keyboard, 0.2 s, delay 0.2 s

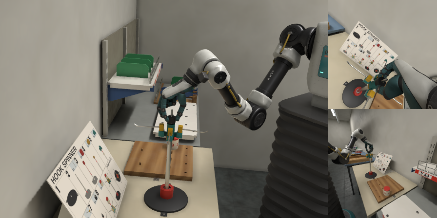R 52 445 1097, 1 100 -2, -100 1 -1, 20, tips 16 29 124, 25 62 125, 6 66 125, -10 41 58, -21 40 53. Base. Camera 764, 2 35 93, 100 -6 0

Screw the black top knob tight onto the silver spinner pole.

> a1 r1 e12 x16 index 0 0 1
